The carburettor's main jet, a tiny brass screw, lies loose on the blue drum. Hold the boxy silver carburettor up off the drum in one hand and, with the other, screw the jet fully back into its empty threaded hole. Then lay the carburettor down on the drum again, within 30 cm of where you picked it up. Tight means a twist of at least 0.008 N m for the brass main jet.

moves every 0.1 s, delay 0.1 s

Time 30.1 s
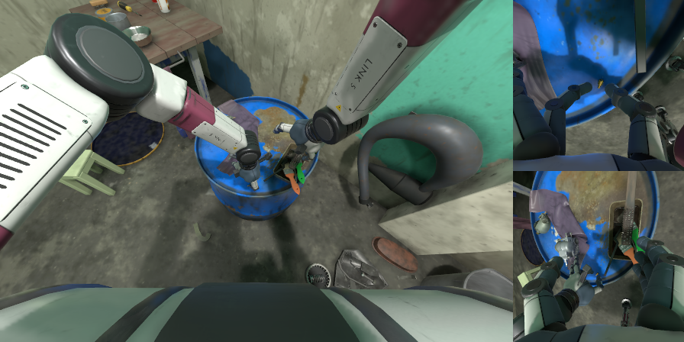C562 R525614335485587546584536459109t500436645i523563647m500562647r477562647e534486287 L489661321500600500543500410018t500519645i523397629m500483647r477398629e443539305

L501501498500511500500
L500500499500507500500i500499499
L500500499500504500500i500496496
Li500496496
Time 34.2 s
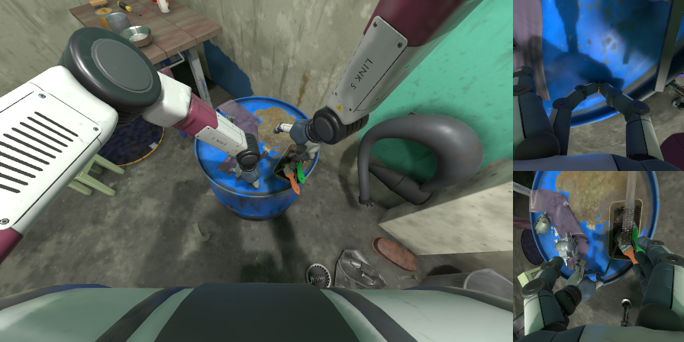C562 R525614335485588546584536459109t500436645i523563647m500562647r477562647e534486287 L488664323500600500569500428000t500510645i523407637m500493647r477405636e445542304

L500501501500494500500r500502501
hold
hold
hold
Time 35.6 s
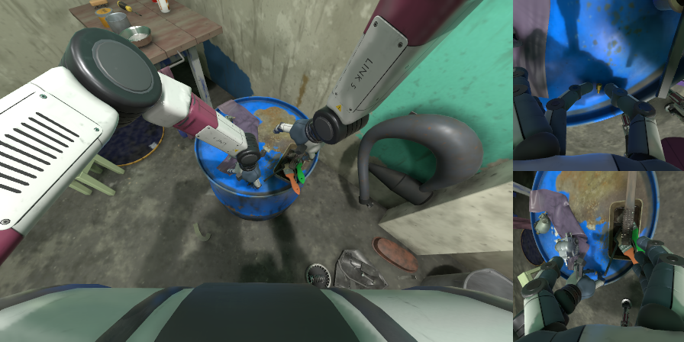C562 R525614335485587546584536459109t500436645i523563647m500562647r477562647e534486287 L488665323500600500573500431016t500518645i523400631m500484647r477403634e445542304

hold
Li500499499r500496496
Li500499499
hold
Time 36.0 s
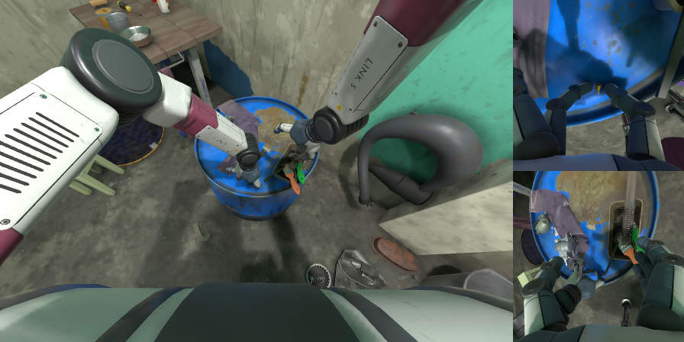C562 R525614335485587546584536459109t500436645i523563647m500562647r477562647e534486287 L488665323500600500573500431017t500518645i523398630m500484647r477398630e445542304

hold
L500493500
L500484500
L499480500
L499483500499500500500
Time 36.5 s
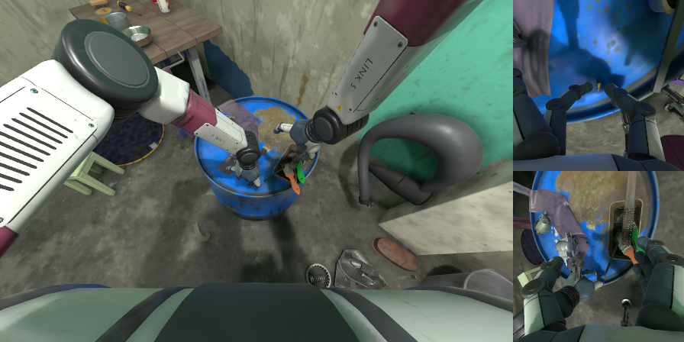C562 R525614335485587546584536459109t500436645i523563647m500562647r477562647e534486287 L488660323500600501573500431017t500518645i523398629m500484647r477398629e444537305

L500489500
hold
L500499500
hold
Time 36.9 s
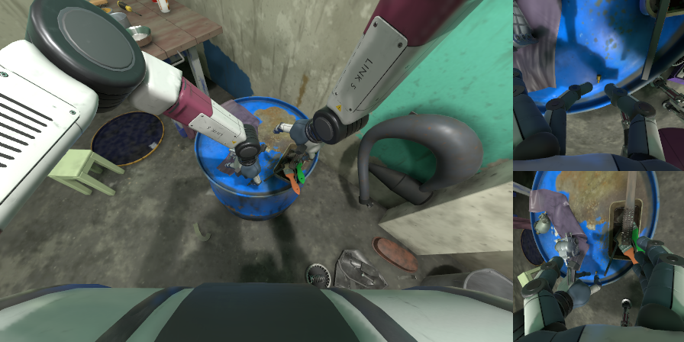C562 R525614335485587546584536459109t500436645i523563647m500562647r477562647e534486287 L488656323500600500572500431017t500518645i523398629m500484647r477398629e443535305

hold
Lt500505502m500495501
Lt500519505m500479504
Lt500537505m500459504
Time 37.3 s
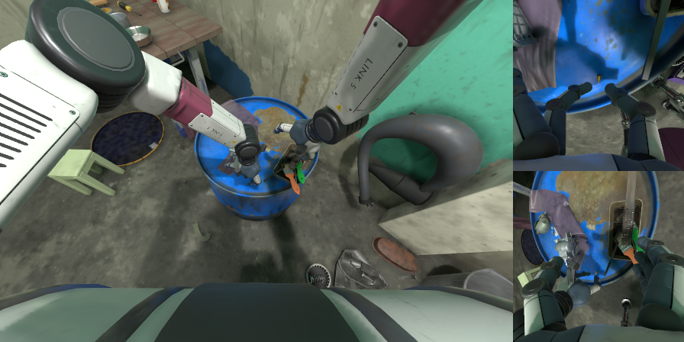C562 R525614335485587546584536459109t500436645i523563647m500562647r477562647e534486287 L488656323500600500573500431028t500523647i523398629m500477649r477398629e443535305

Lt500549499m500451499
Lt500540496m500462495
hold
Lt500515495m500492497
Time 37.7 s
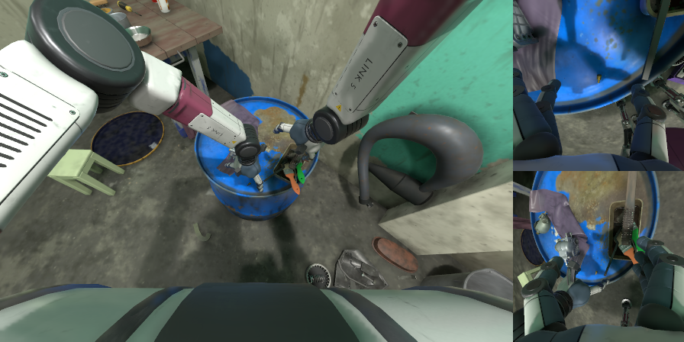C562 R525614335485587546584536459109t500436645i523563647m500562647r477562647e534486287 L488656323500600500573500431122t500569647i523398629m500429648r477398629e443535305

Lt500508497
Lt500502499m500501500
Lt500491500m500510500
Lt500488500m500512500
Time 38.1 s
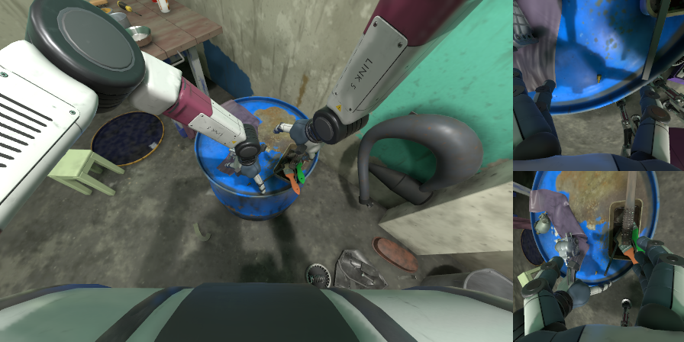C562 R525614335485588546584536459109t500436645i523563647m500562647r477562647e534486287 L488656323500600500573500431124t500572646i523398629m500430647r477398629e443535305

Lt500489499m500511499
Lt500492499m500510499
Lt500494500m500511500
Lt500494500m500512500
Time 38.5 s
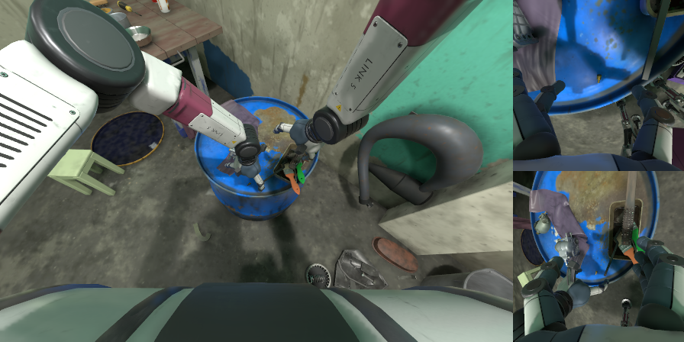C562 R525614335485588546584536459109t500436645i523563647m500562647r477562647e534486287 L488656323500600500573500431097t500560645i523398629m500445646r477398629e443535305

Lt500494499m500513498
Lt500493500m500512494
Lt500492500m500513488
Lt500491500m500512487
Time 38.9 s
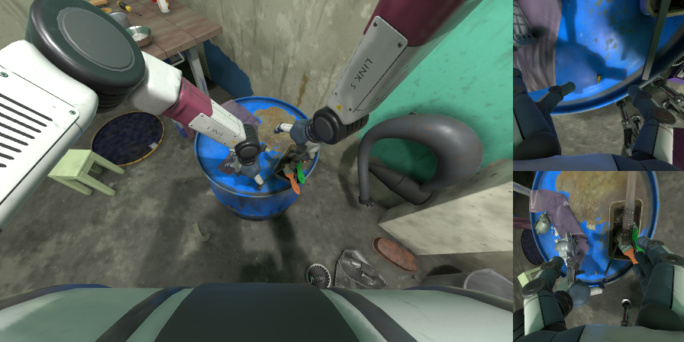C562 R525614335485588546584536459109t500436645i523563647m500562647r477562647e534486287 L488656323500600500573500431073t500553645i523398629m500462640r477398629e443535305

Lt500491497m500511490
Lt500490493m500510495
Lt500490490m500509498
Lt500490488m500507500
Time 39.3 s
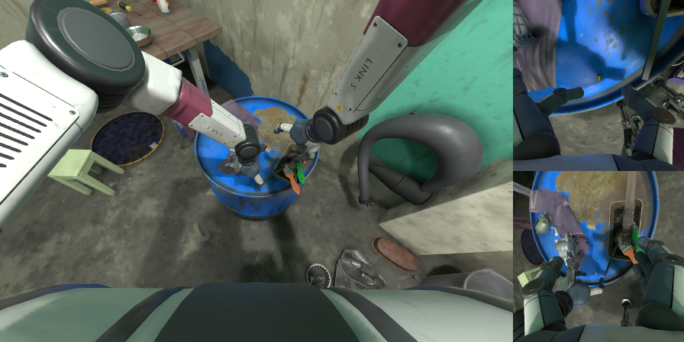C562 R525614335485588546584536459109t500436645i523563647m500562647r477562647e534486287 L488656323500600500573500431048t500541640i523398629m500475631r477398629e443535305

Lt500489489m500505500
Lt500491493m500505500
Lt500493497m500504500
Lt500494500
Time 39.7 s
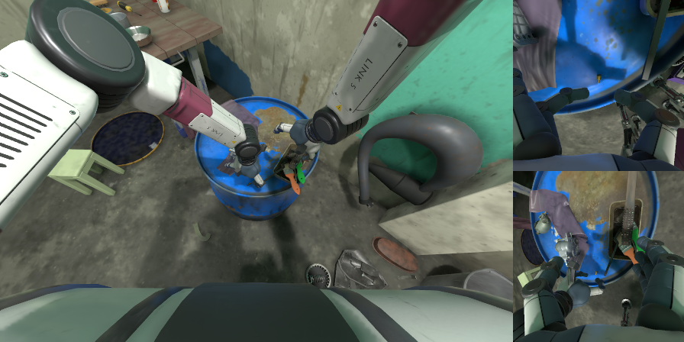C562 R525614335485588546584536459109t500436645i523563647m500562647r477562647e534486287 L488656323500600500573500431030t500529628i523398629m500481631r477398629e443535305

Lt500492501
hold
Lt500495500
Lt500496500
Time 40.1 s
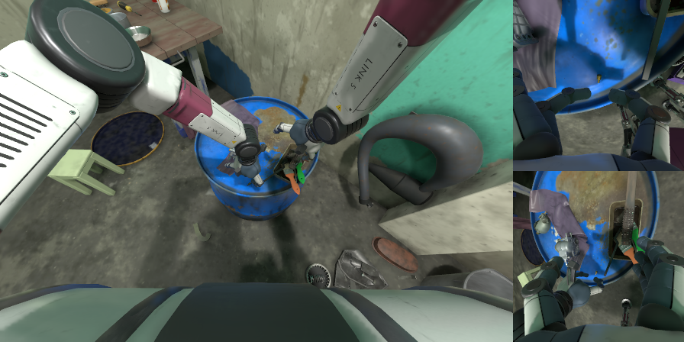C562 R525614335485588546584536459109t500436645i523563647m500562647r477562647e534486287 L488656323500600500573500431022t500522629i523398629m500482631r477398629e443535305

Lt500500499i500502502m500503499r500502502
Lt500500499i500499500m500501500r500499500
Lt500498500m500499500
Lt500498500m500499500
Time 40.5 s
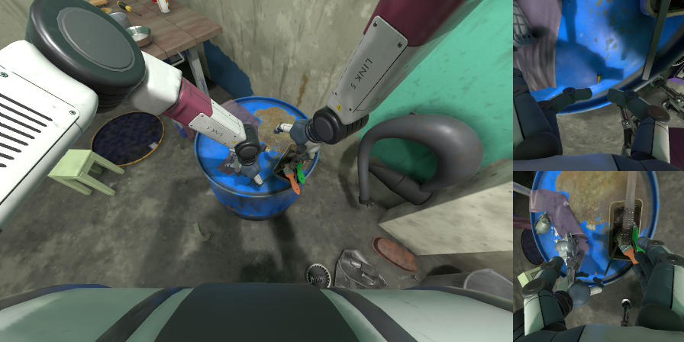C562 R525614335485588546584536459109t500436645i523563647m500562647r477562647e534486287 L488656323500600500573500431020t500521629i523397629m500483630r477397629e443535305

hold
hold
L500506500
L500512500
L500515500
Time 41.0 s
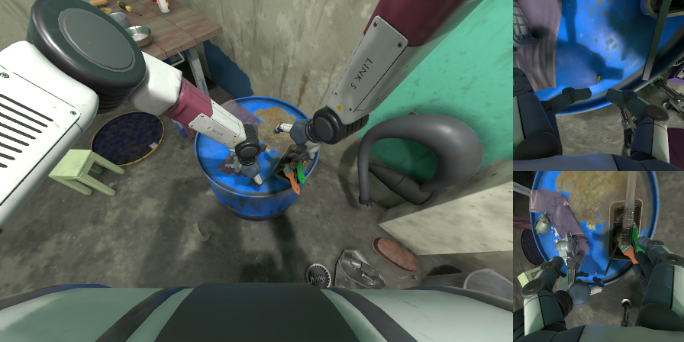C562 R525614335485587546584536459109t500436645i523563647m500562647r477562647e534486287 L488658323500600500573500431019t500520629i523399630m500483630r477399630e443538305

L500515500
L500514500501500500500
L500512500
L500507500
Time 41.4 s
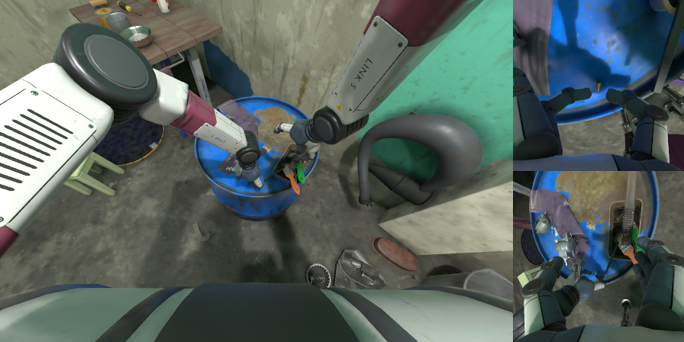C562 R525614335485588546584536459109t500436645i523563647m500562647r477562647e534486287 L488664323500600500573500431019t500520629i523399630m500483630r477399630e444543304

hold
hold
hold
L500502500
L501505500
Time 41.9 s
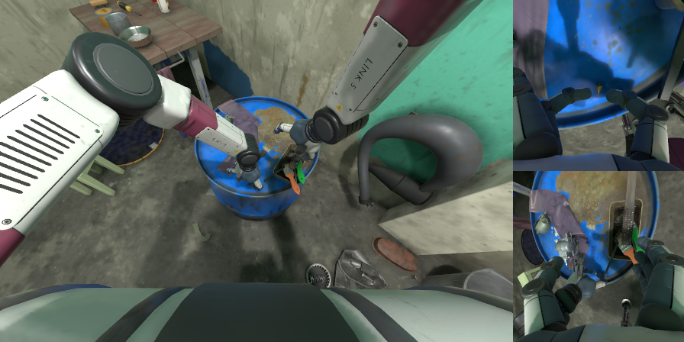C562 R525614335485588546584536459109t500436645i523563647m500562647r477562647e534486287 L488665323500600500573500431019t500520629i523399630m500483630r477399630e444544304

L501507500
L501506501
hold
L500501500
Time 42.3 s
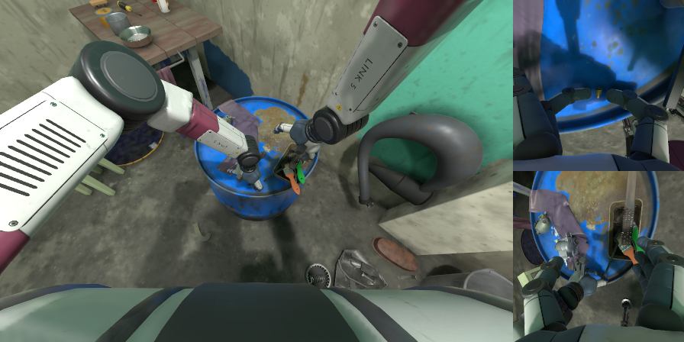C562 R525614335485588546584536459109t500436645i523563647m500562647r477562647e534486287 L488668323500600500573500431019t500520629i523399630m500483630r477399630e445546304

hold
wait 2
L500501500
hold
L500501500
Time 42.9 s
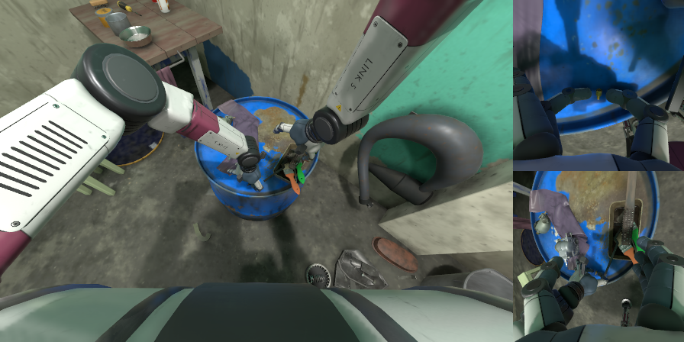C562 R525614335485588546584536459109t500436645i523563647m500562647r477562647e534486287 L488668323500600500573500431019t500520629i523399630m500483630r477399630e445546304

L500501500
hold
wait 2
Lt500495500i500499499m500505500r500499499
hold
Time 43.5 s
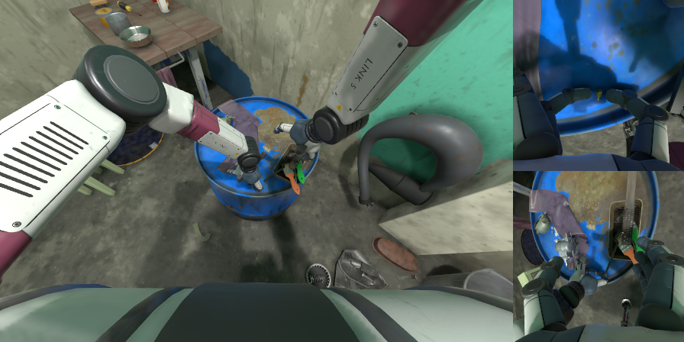C562 R525614335485588546584536459109t500436645i523563647m500562647r477562647e534486287 L488669323500600500573500431019t500519629i523399630m500483630r477399630e445546304

Lm500505500
Lt500496500m500505500
Lm500505500
Lt500496500m500505500
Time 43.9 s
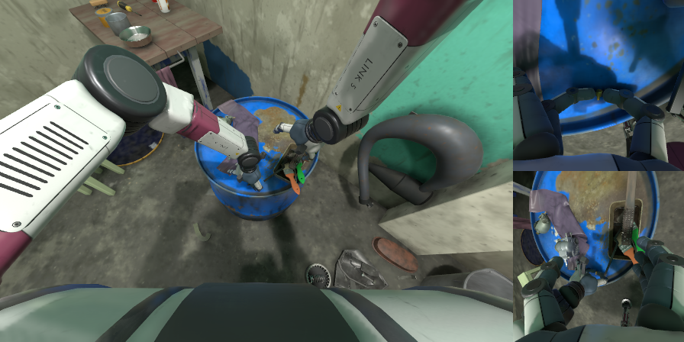C562 R525614335485588546584536459109t500436645i523563647m500562647r477562647e534486287 L488669323500600500573500431007t500514629i523399631m500489631r477399631e445546304

Lt500496499m500505500
Lt500500499m500501499
L500501500t500498498i500500499m500504497r500500499
Lt500498498i500504503m500505497r500504503
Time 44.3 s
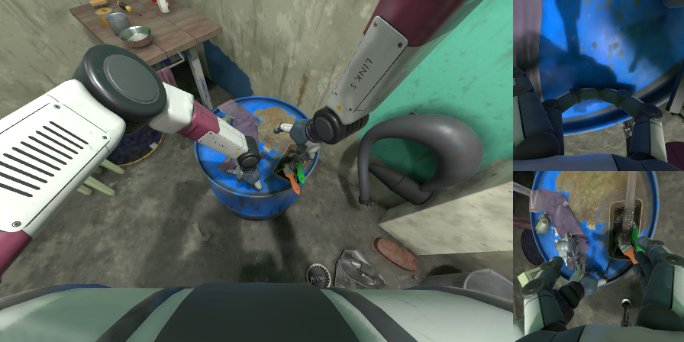C562 R525614335485587546584536459109t500436645i523563647m500562647r477562647e534486287 L488669323500600500573500431003t500513629i523399631m500492631r477399631e445546304

Lt500497498i500505504m500505497r500505504
Li500505504r500505504
L500502499499500499500i500504503r500504503
Li500504503r500504503
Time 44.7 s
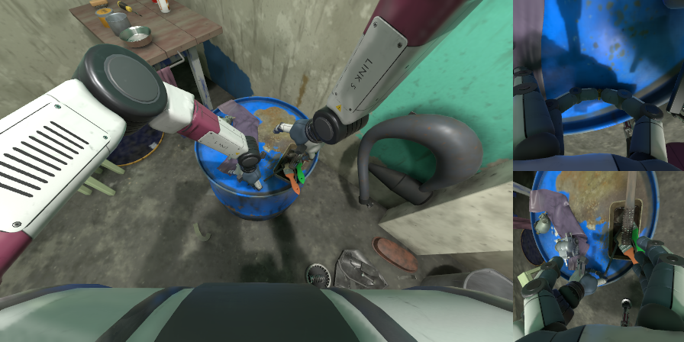C562 R525614335485587546584536459109t500436645i523563647m500562647r477562647e534486287 L488668324499600501573501431003t500513629i523405635m500492630r477404635e445546304

hold
L501503498
hold
L500500500499500499500
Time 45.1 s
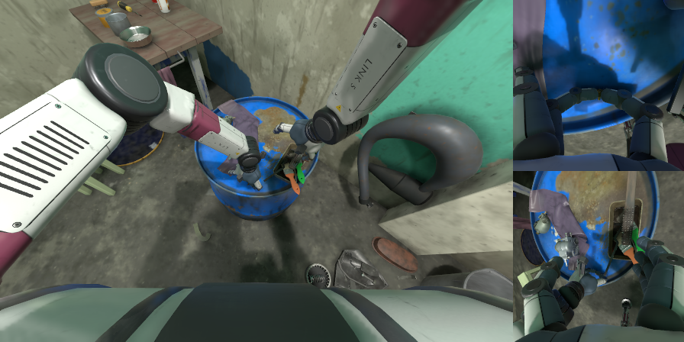C562 R525614335485588546584536459109t500436645i523563647m500562647r477562647e534486287 L488668324499600501573502431003t500513629i523405636m500492630r477405636e446546304

L500500499
L501499498498500498500
L501496498
L500494499
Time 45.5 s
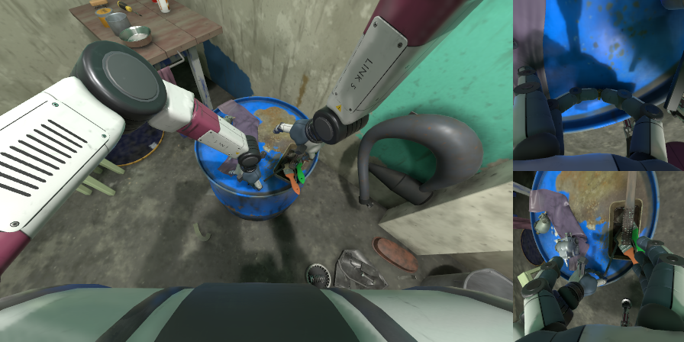C562 R525614335485588546584536459109t500436645i523563647m500562647r477562647e534486287 L488667323500600501573501431003t500513629i523409639m500492630r477409639e445545304

L500492499
L500493500
hold
hold
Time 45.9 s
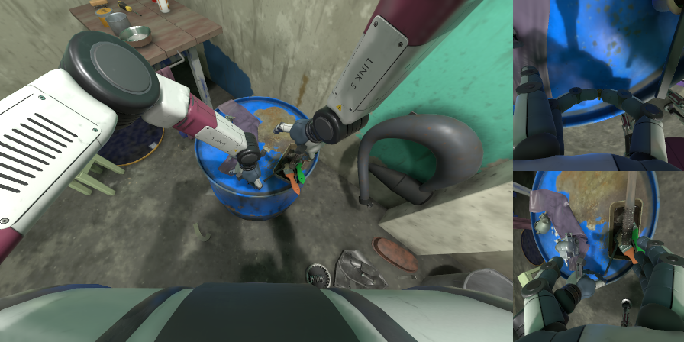C562 R525614335485587546584536459109t500436645i523563647m500562647r477562647e534486287 L488665323500600500573500431003t500513629i523410640m500492630r477410640e444543304

hold
hold
L501488499
L502476498
L502469498
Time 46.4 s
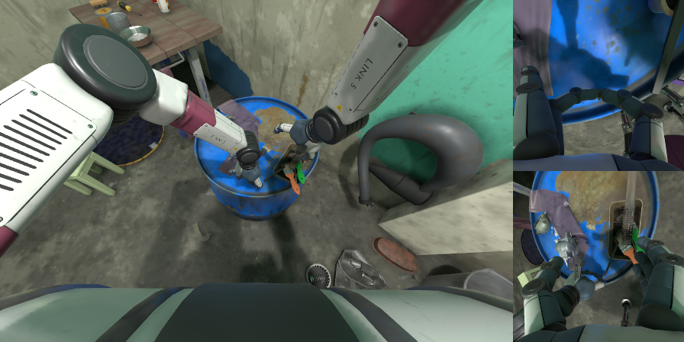C562 R525614335485587546584536459109t500436645i523563647m500562647r477562647e534486287 L489660323500600500573500431003t500513629i523410640m500492630r477410640e443538305

L502468497500500500500
L501468499502500499500
L499470500504499497500e497466498
L496478503508498495500e500467496
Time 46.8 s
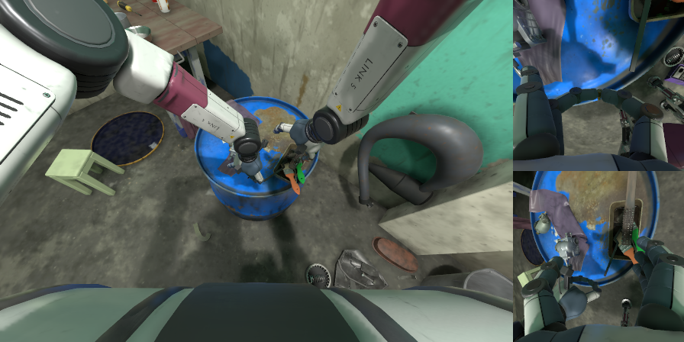C562 R525614335485587546584536459109t500436645i523563647m500562647r477562647e534486287 L489646322503600504573501432003t500513629i523410640m500492630r477410640e441525305

L494487506511497493500
L493494506512497492500
L492497505512498492500
L492498505512498492500
